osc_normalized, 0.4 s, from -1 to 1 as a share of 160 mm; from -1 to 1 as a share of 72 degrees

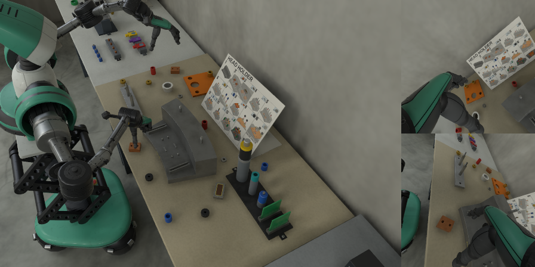R 346 -210 113, -7 -11 -99, 57 81 -13, 96, tips 15 -12 123, 23 106 124, 6 106 125, -10 40 66, -21 39 60. L 561 -34 402, 0 0 -100, -100 0 0, 96, tips 15 12 123, 21 -106 124, 4 -106 125, -13 -107 122, -28 -104 102. Base. Camera 166 -1176 1168, 30 61 -74, 90 -44 -1

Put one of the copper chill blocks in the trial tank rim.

[-0.110, 0.188, -0.249, 0.062, -0.025, 0.080, -1.00, 0.000, 0.000, 0.000, 0.000, 0.000, 0.000, 0.000, 0.000, 0.000, 0.000, 0.000, 0.000, 0.000, 0.000, 0.000, 0.000, 0.000, 0.000, 0.000, 0.000, 0.000, -1.00, 0.000, 0.000, 0.000, 0.000, 0.000, 0.000, 0.000, 0.000, 0.000, 0.000, 0.000, 0.000, 0.000, 0.000, 0.000, 0.000, 0.000, 0.000]
